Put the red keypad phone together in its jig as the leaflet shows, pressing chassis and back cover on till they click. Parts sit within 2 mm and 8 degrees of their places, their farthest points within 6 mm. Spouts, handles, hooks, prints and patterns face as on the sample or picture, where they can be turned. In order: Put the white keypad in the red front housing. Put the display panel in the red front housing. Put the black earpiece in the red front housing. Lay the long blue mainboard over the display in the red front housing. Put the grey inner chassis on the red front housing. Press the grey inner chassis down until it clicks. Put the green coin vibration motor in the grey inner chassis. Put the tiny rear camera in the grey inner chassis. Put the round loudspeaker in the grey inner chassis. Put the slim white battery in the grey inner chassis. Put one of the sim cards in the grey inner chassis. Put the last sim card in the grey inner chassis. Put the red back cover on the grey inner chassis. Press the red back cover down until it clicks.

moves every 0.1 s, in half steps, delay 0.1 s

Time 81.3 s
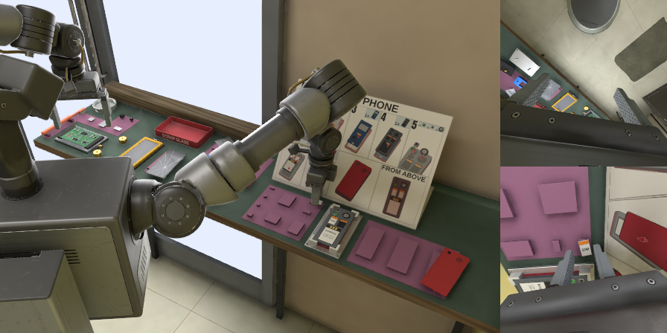C538 R543731504500600500537500593034e538618458 L396658490500600500400500494110e341572451

R500504500
R500508500
R500514500
R498516498
R500514498
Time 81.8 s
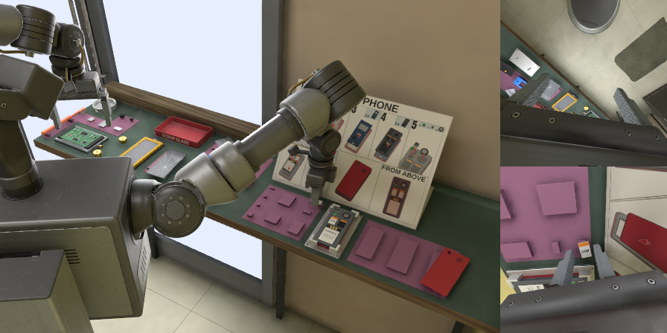C538 R543733504500600500537500593034e538619458 L396658490500600500400500494110e341572451

R500508500500500500483
hold
hold
hold
hold
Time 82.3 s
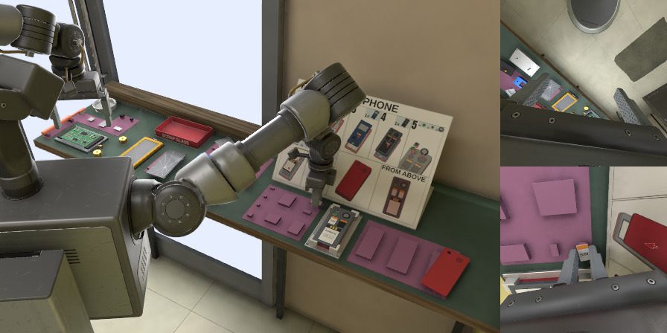C538 R543735504500600500537500593018e539621459 L396658490500600500400500494110e341572451

hold
R500494500
R500486500
R500472498500502500500
R500460496500506500500
R504462490500520500500
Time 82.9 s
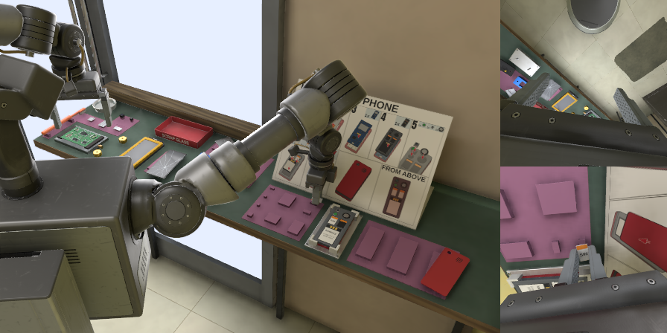C538 R543732504500600500538500593018e538619458 L396658490500600500400500494110e341572451

R511476479500540500500
R518492469498558500500
R520500465498568500500
R520502465500574500500
R520500463500576500500
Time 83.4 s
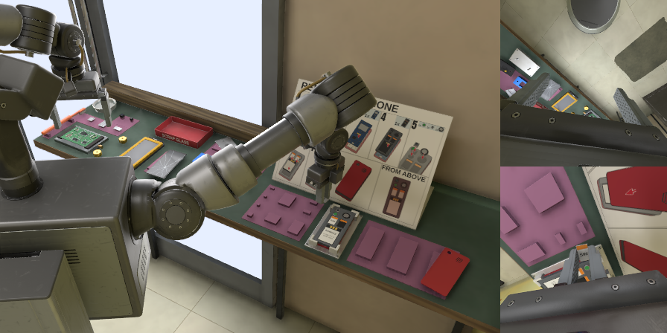C538 R547727498500600500574500568018e542618450 L396658490500600500400500494110e341572451

R520498463500574500500
R522498463500574500500
R522500463500574500500
R522500463500574500500
R520500463498574498500
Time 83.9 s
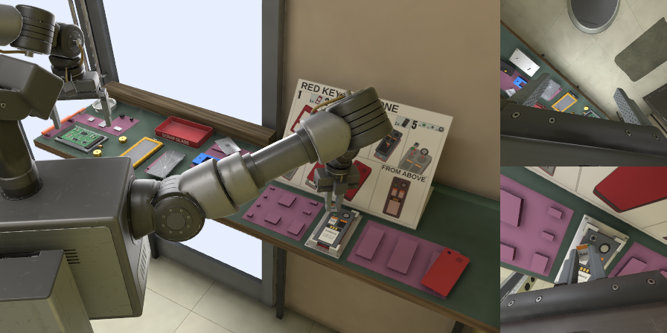C538 R553727488499600500600501508018e548622438 L396658490500600500400500494110e341572451

R520500463498574498500
R518504467500566500500
R515506473500554500500
R509508482500536500500
R504508492
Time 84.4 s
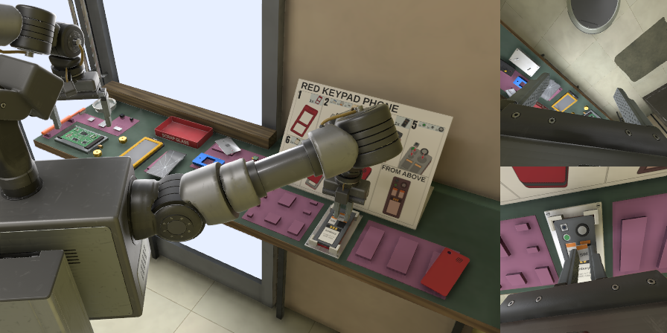C538 R558728481500600500588500453018e551625429 L396658490500600500400500494110e341572451

R500506498500504500500
R500504500
hold
hold
hold
R500500500
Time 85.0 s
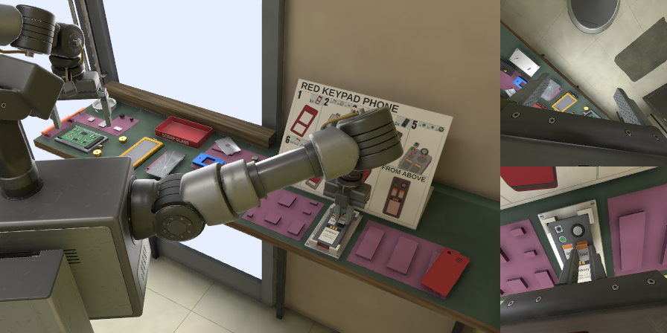C538 R558729480500600500587500450018e552627428 L396658490500600500400500494110e341572451

R500504500
R498510500500502498500
R498514500
R500512500
R500508500500500500505
hold
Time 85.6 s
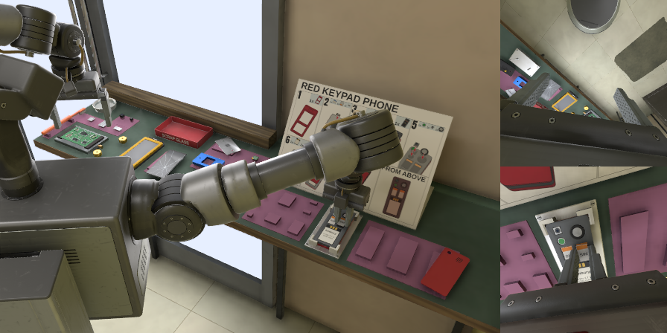C538 R558732480501600500586499449018e552628428 L396658490500600500400500494110e341572451

hold
hold
hold
R500496500
R500490498
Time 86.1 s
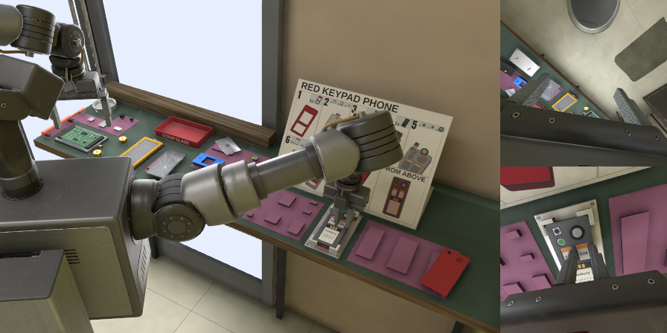C538 R558732480501600500586499449023e552629428 L396658490500600500400500494110e341572451

R502480496
R510474492500500500540
R531478478500502500540
R554488461500506500540
R575496446500508500540
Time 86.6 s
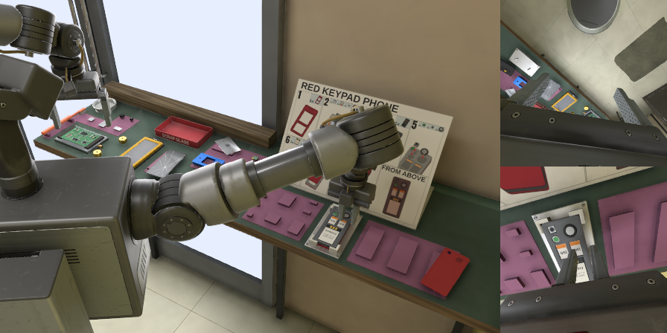C538 R562728477501600500586500448030e551625426 L396658490500600500400500494110e341572451

R585498440500508500537
R589500436500508500500
R589500436500508500500
R589498436500508500500
R589498436500508498500
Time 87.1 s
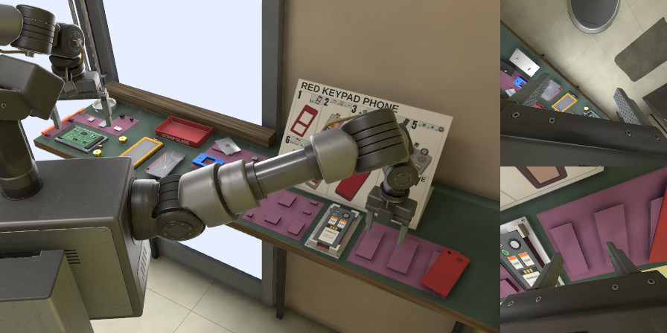C538 R584727462500600500582500442074e551623420 L396658490500600500400500494110e341572451

R589500436500508498500
R589500436500508498500
R589502438500508500500
R585504440498508500500
R570512450498506498500
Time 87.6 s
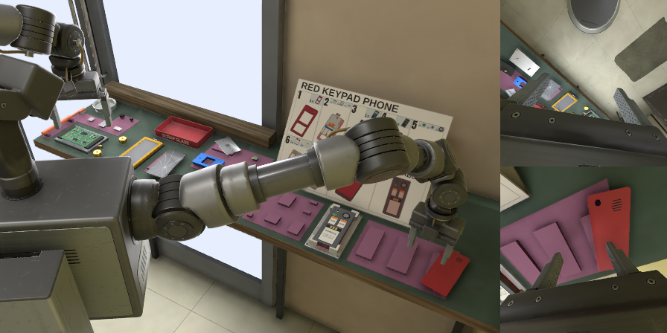C538 R607727446500600500577500437074e553628420 L396658490500600500400500494110e341572451

R546518466500504498500
R523520481
R508516492
hold
R500502502
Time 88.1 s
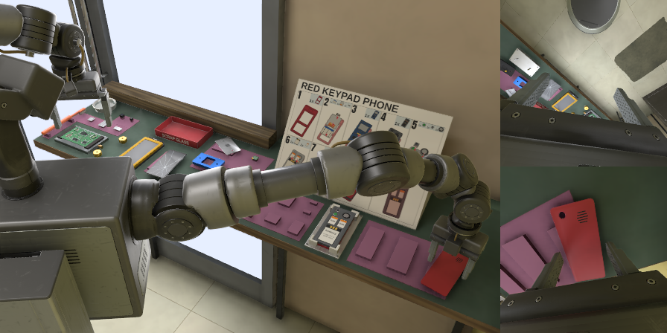C538 R616732440500600500576500435074e555637422 L396658490500600500400500494110e341572451

hold
R500500500500502500500
hold
hold
R498502500
R498504502
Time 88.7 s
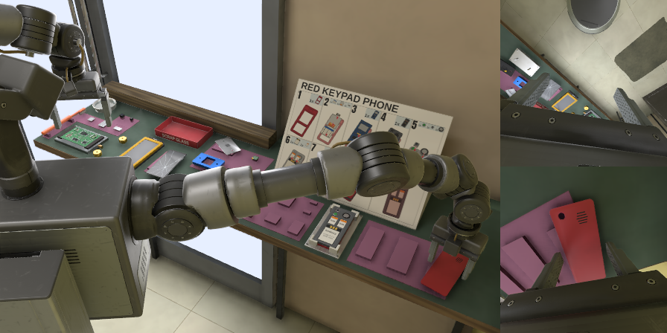C538 R616732440500600500575500434074e555637422 L396658490500600500400500494110e341572451

R498510502
R498514500
R498514500
R498508500
R500504500
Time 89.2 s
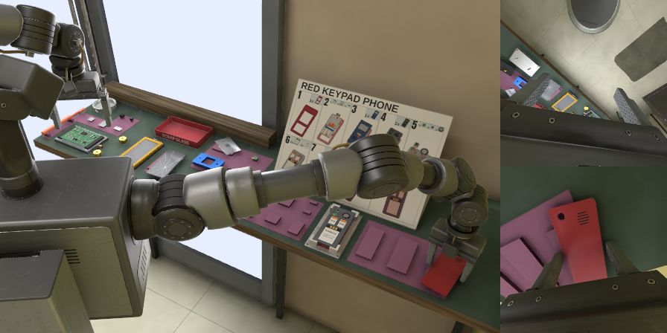C538 R616734440500600500575500434074e555639422 L396658490500600500400500494110e341572451

hold
hold
R500502500500500500490
hold
hold
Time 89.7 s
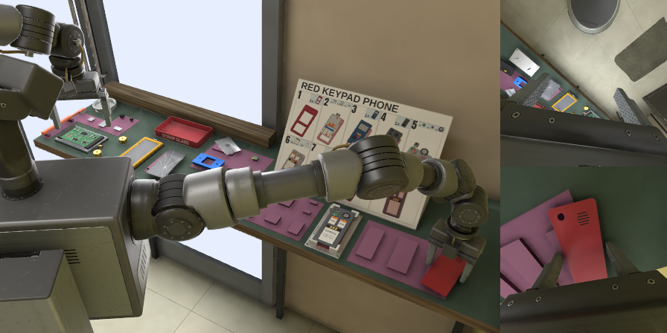C538 R616735440500600501575500434070e555639423 L396658490500600500400500494110e341572451

hold
R500500498
R500494498
R500484500
R496468502
R486458509500498500500
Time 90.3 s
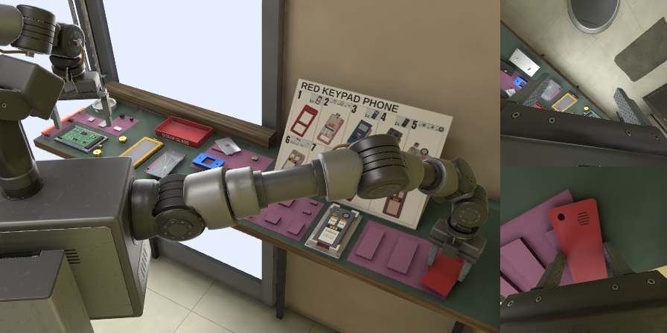C538 R616734440500600500575500434065e555638422 L397658490500600500400500494110e341572451

R463466522500496500500
R438482537500494500500
R416494550500494500500
R407498559500492500500
R403498561500492502500
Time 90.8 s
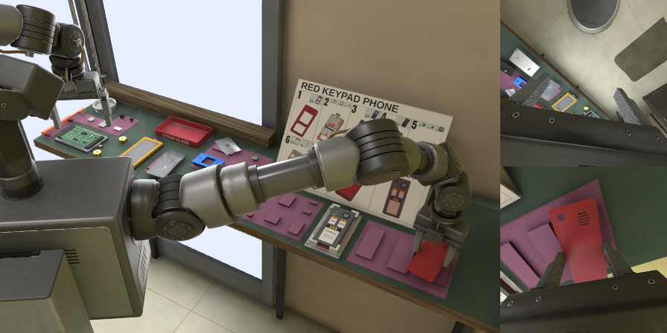C538 R605727447501600500577500437065e553627419 L396658490500600500400500494110e341572451

R403498561500492502500
R403500559500492502500
R403500559500492500500
R403500559500492500500
R403500561500490502500
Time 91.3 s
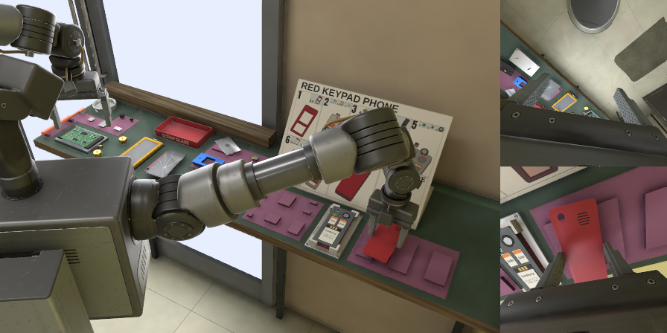C538 R580727462501600500582500442065e550621418 L396658490500600500400500494110e341572451

R405500559500490502500e505516520
R409500557500492502500
R426504546500494500500
R446510533
R471510519
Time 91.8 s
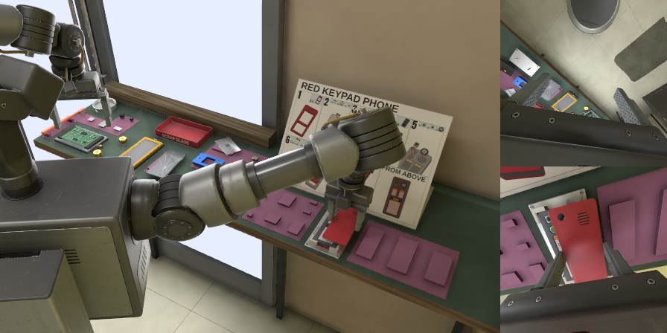C538 R557728475500600500586500449065e551624424 L396658490500600500400500494110e341572451

R488508509
R498504500500498502500
hold
hold
hold
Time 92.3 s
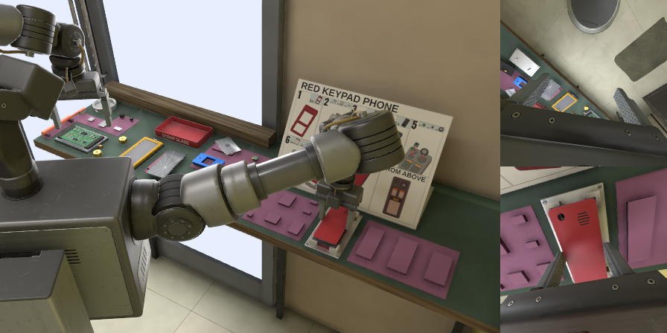C538 R553729478500600500586500450065e552627426 L396658490500600500400500494110e341572451

R500500500
R500504500
R500510500500502498500
R500514500
R500512500
R500506500502500500505
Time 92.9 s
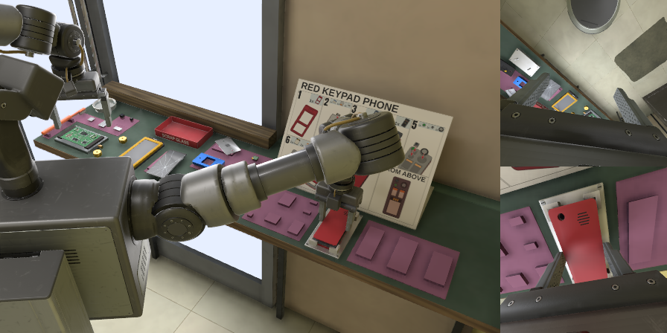C538 R553731478501600500586499449065e552628426 L396658490500600500400500494110e341572451

hold
R500500498500500500500
hold
hold
R500496502
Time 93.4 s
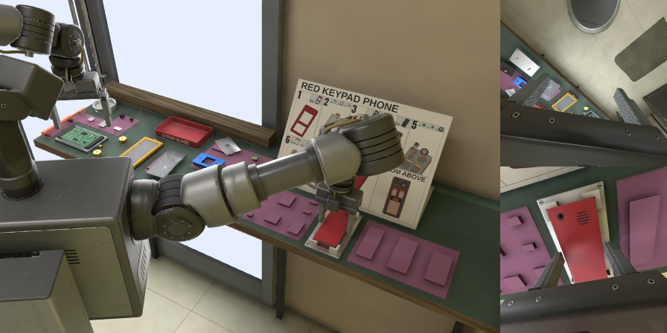C538 R553732478500600500586500449070e552629426 L396658490500600500400500494110e341572451

R498490500
R498488500
R498490500
R500494500
hold
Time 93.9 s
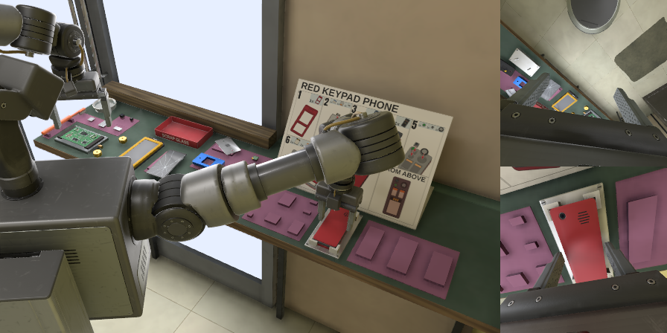C538 R553730478500600500586500449070e552627426 L396658490500600500400500494110e341572451

hold
R500500500500500500460
R498500500500500500460
R498498498500500500460
R498498498500500500461
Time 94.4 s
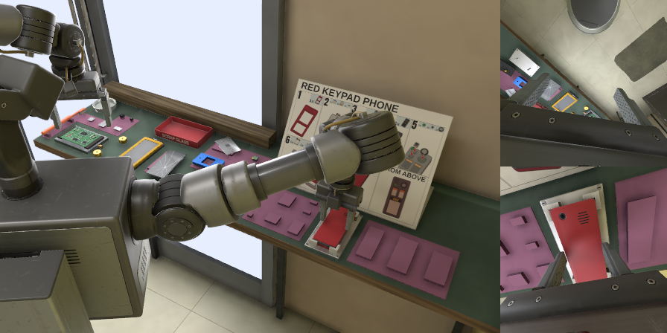C538 R553730478500600500586500449054e552627426 L396658490500600500400500494110e341572451

hold
R500500500
hold
R500502500
R500504500
R500506500
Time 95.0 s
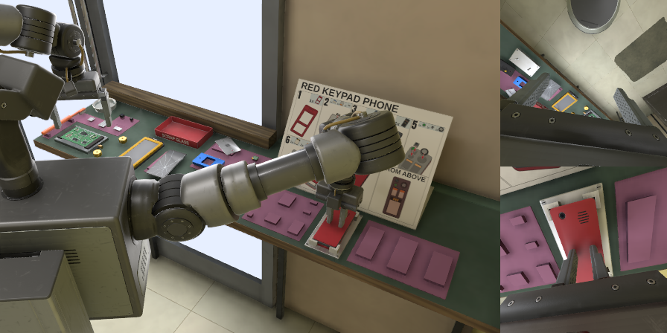C538 R553730478500600500586500449022e552627426 L396658490500600500400500494110e341572451

R500508500
R498512500
R498514500
R498518500
R500524500
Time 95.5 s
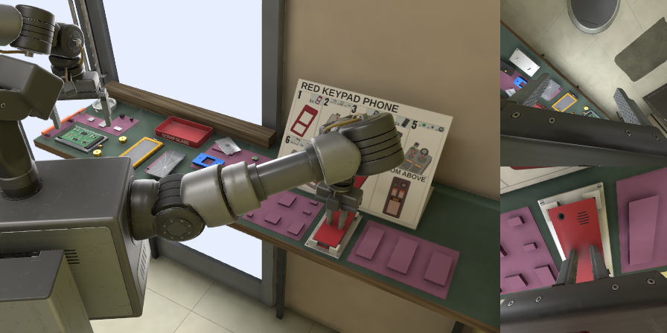C538 R553731478501600500586500449022e552628426 L396658490500600500400500494110e341572451

R500528500
R500534500
R500540500
R500546500
hold
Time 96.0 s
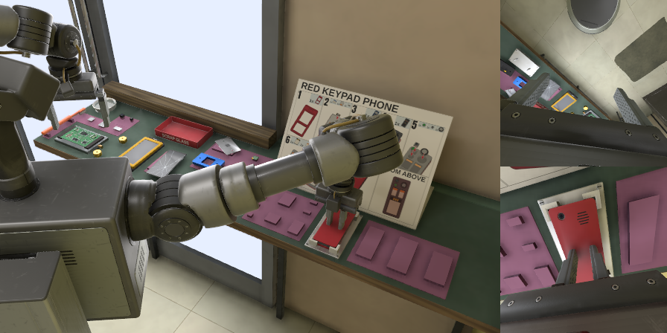C538 R553732478501600501586499449022e553629426 L395658489500600500400500494110e341572451

hold
R500538500
R500528500
R500500500
R500470500
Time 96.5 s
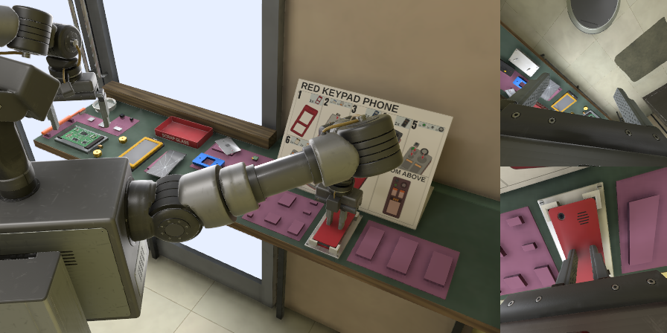C538 R553732478501600500586499449022e553629426 L395658489500600500400500494110e341573451

R500438502
R496420500500500500540
R496428500500500500540
R502448504500500500540
R508474508500500500540
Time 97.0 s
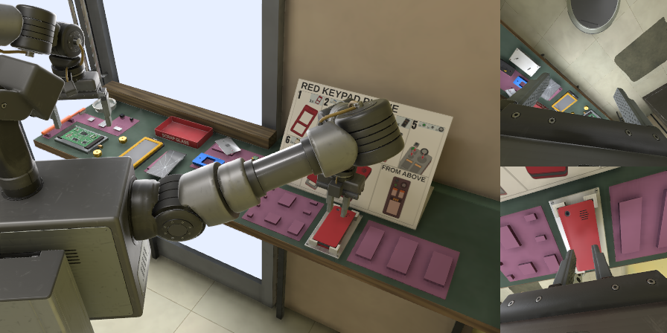C538 R553719478500600500586500449035e549619424 L396658490500600500400500494110e341572451

R508494510500500500540
R504502506500500500540
R500500502500500500532
hold
hold
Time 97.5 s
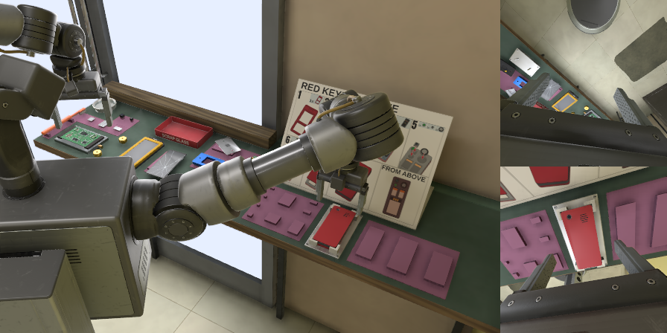C538 R554715480500600500586500449107e549618424 L397658490500600500400500494110e341572451

hold
hold
hold
hold
hold
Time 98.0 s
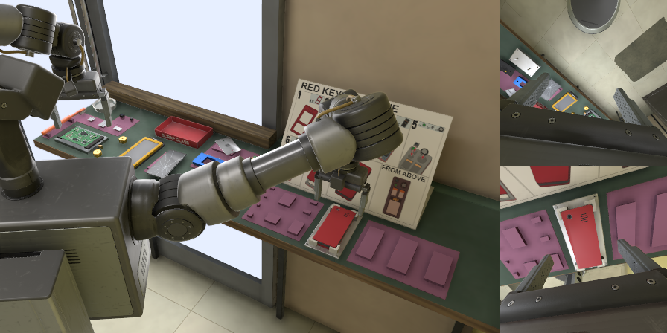C538 R554715480500600500586500449110e549618424 L396658490500600500400500494110e341572451

hold
hold
hold
hold
hold
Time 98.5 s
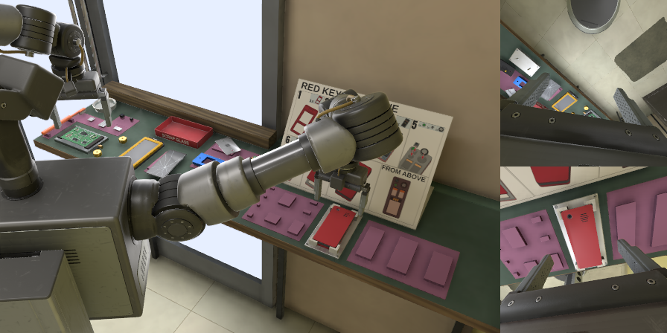C538 R554715480500600500586500449110e549618424 L396658490500600500400500494110e341572451

hold
hold
hold
hold
hold
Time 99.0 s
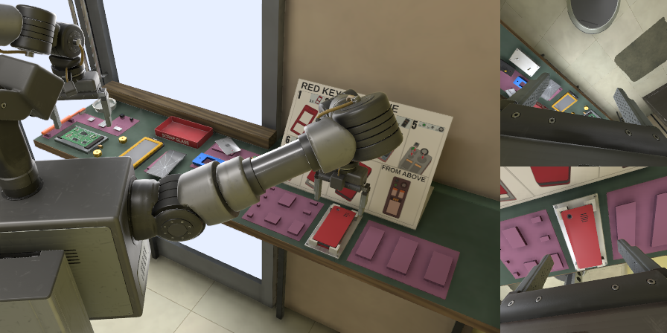C538 R554715480500600500586500449110e549618424 L396658490500600500400500494110e341572451

done
